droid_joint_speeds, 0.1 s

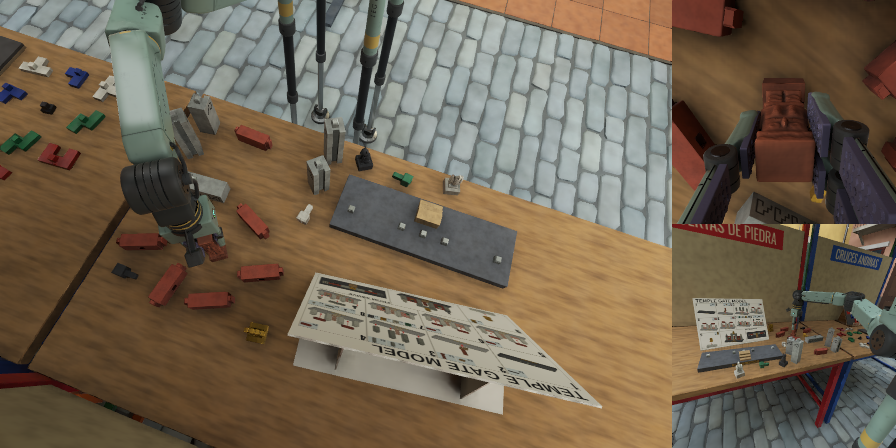R joints 28 103 -99 70 -75 87 -1, 847 78 75, 0 0 -100, 67 -74 0, 31. Torso joints 615. Base. Camera 959 376 761, -35 -11 -93, -41 91 5

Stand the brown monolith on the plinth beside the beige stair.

[0.00, 0.00, 0.00, 0.00, 0.00, 0.00, 0.00, 0.81, 0.000, 0.000, 0.000, 0.00]
